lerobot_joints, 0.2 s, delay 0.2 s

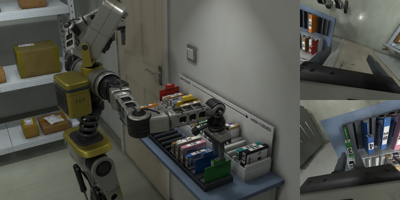R joints 90 109 -89 97 91 -83 -4, 280 -592 155, 14 -2 -99, 13 99 0, 25. L joints 144 62 -112 92 116 -115 31, 380 360 396, 0 0 -100, 0 100 0, 110. Torso joints 480. Base. Camera -590 -1447 941, 50 76 -41, 83 -56 -3
{"right_j1.pos": 90.2, "right_j2.pos": 108.8, "right_j3.pos": -88.6, "right_j4.pos": 97.1, "right_j5.pos": 90.8, "right_j6.pos": -83.4, "right_j7.pos": -4.5, "right_grip.pos": 22, "left_j1.pos": 143.5, "left_j2.pos": 61.9, "left_j3.pos": -112.1, "left_j4.pos": 91.7, "left_j5.pos": 115.6, "left_j6.pos": -114.9, "left_j7.pos": 30.7, "left_grip.pos": 100, "t1.pos": 479.9, "forward.pos": 0.0, "left.pos": 0.0, "turn_left.pos": 0.0}

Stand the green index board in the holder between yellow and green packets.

{"right_j1.pos": 89.8, "right_j2.pos": 108.7, "right_j3.pos": -89.5, "right_j4.pos": 96.9, "right_j5.pos": 90.8, "right_j6.pos": -82.2, "right_j7.pos": -4.6, "right_grip.pos": 22, "left_j1.pos": 143.6, "left_j2.pos": 61.9, "left_j3.pos": -112.1, "left_j4.pos": 91.7, "left_j5.pos": 115.6, "left_j6.pos": -114.9, "left_j7.pos": 30.7, "left_grip.pos": 100, "t1.pos": 479.9, "forward.pos": -0.1, "left.pos": 0.0, "turn_left.pos": 0.0}
